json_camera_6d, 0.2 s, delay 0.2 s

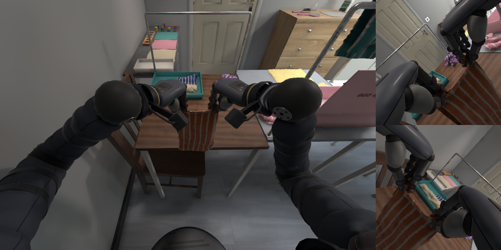R 79 -55 446, -20 37 91, -47 -85 24, 0, tips 15 38 126, 23 51 126, 4 52 127, -13 47 122, -27 49 109. L -18 -51 444, 19 36 91, -45 86 -24, 0, tips 16 -38 125, 23 -50 126, 4 -49 126, -13 -46 121, -28 -49 109. Base. Head -4 48. Camera 1347, 0 -67 -74
{"right": {"position": [0.079, -0.055, 0.446], "rotation": [-0.862, 0.378, -0.339, -0.468, -0.850, 0.241], "gripper": 0.000, "thumb": [0.015, 0.038, 0.126], "index": [0.023, 0.051, 0.126], "middle": [0.004, 0.052, 0.127], "ring": [-0.013, 0.047, 0.122], "little": [-0.027, 0.049, 0.109]}, "left": {"position": [-0.018, -0.051, 0.444], "rotation": [0.871, 0.365, -0.328, -0.451, 0.859, -0.243], "gripper": 0.000, "thumb": [0.016, -0.038, 0.125], "index": [0.023, -0.050, 0.126], "middle": [0.004, -0.049, 0.126], "ring": [-0.013, -0.046, 0.121], "little": [-0.028, -0.049, 0.109]}, "base": [0.000, 0.000, 0.000], "head": [-0.071, 0.838]}

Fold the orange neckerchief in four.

{"right": {"position": [0.079, -0.055, 0.446], "rotation": [-0.862, 0.378, -0.339, -0.468, -0.850, 0.241], "gripper": 0.000, "thumb": [0.017, 0.057, 0.119], "index": [0.020, 0.040, 0.121], "middle": [0.005, 0.046, 0.124], "ring": [-0.013, 0.047, 0.122], "little": [-0.027, 0.049, 0.109]}, "left": {"position": [-0.018, -0.051, 0.444], "rotation": [0.871, 0.366, -0.327, -0.451, 0.859, -0.243], "gripper": 0.000, "thumb": [0.017, -0.056, 0.119], "index": [0.021, -0.040, 0.122], "middle": [0.004, -0.045, 0.124], "ring": [-0.013, -0.046, 0.121], "little": [-0.028, -0.049, 0.109]}, "base": [0.000, 0.000, 0.000], "head": [-0.071, 0.838]}
